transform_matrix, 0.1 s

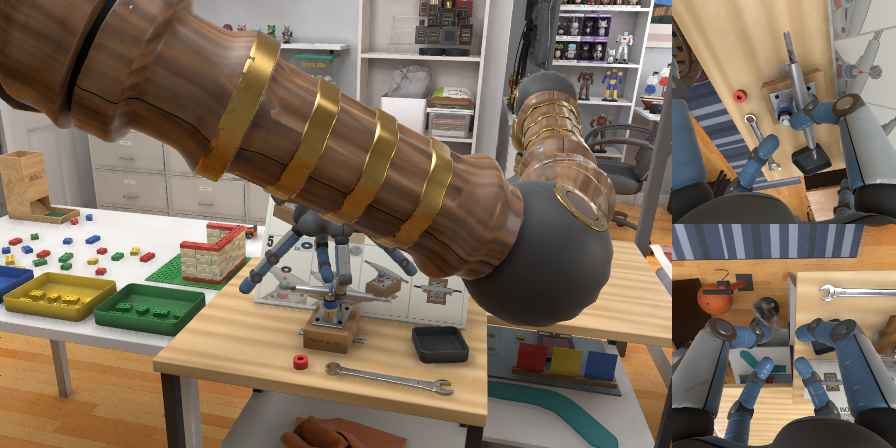R 657 -598 162, 0 0 -100, 69 72 0, 50, tips 0 -35 179, 35 0 178, 0 35 178, -35 0 178. L 685 -295 110, 0 0 -100, 85 52 0, 26, tips 0 23 163, 146 0 157, 0 -22 163, -146 0 157. Base. Camera -173 -537 543, 91 25 -34, 27 -96 2
right matrix: -0.722 0.692 0.003 0.657 0.692 0.722 0.000 -0.598 -0.002 0.002 -1.000 0.162; gripper: 0.050; thumb: 0.000 -0.035 0.179; index: 0.035 0.000 0.178; middle: 0.000 0.035 0.178; ring: -0.035 0.000 0.178
left matrix: -0.519 0.855 0.002 0.685 0.855 0.519 -0.004 -0.295 -0.004 -0.001 -1.000 0.110; gripper: 0.026; thumb: 0.000 0.023 0.163; index: 0.146 0.000 0.157; middle: 0.000 -0.022 0.163; ring: -0.146 0.000 0.157
base: 0.000 0.000 0.000

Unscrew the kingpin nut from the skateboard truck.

right matrix: -0.723 0.691 0.002 0.656 0.691 0.723 0.001 -0.598 -0.001 0.003 -1.000 0.162; index: 0.035 0.000 0.179; middle: 0.000 0.035 0.179; ring: -0.035 0.000 0.179
left matrix: -0.528 0.849 0.008 0.686 0.849 0.528 0.001 -0.293 -0.003 0.007 -1.000 0.096; middle: 0.000 -0.023 0.163
